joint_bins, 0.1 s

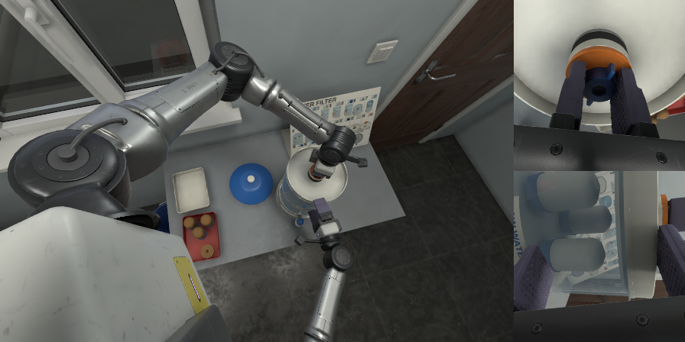R joints 11 5 -37 70 101 -40 -9, 447 82 1056, 27 95 -17, 5 17 98, 94. L joints 65 37 -95 93 68 -72 -170, 506 181 1135, 0 0 -100, -77 -64 0, 26. Torso joints 697. Base. Head 60 69. Camera 188 49 1820, 18 31 -93, 87 -50 0

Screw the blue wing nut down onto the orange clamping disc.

128 128 128 128 128 128 128 255 128 128 128 128 128 128 128 145 128 128 128 128 128 128
